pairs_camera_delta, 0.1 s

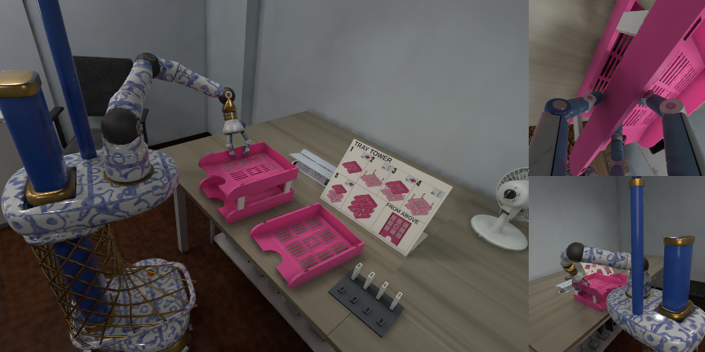R -118 -100 1330, 17 97 17, 53 6 -84, 46, tips 0 -31 146, 27 15 147, -26 15 146. Base. Camera 822, 10 -82 -56

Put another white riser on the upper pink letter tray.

position x=+0 y=-4 z=-4 grip=+1 thumb thumb_x=+0 thumb_y=+1 thumb_z=+1 index index_x=+1 index_y=+0 index_z=+0 middle middle_x=-1 middle_y=+0 middle_z=-1 | base forward=+0 left=+0 turn_left=+0.0
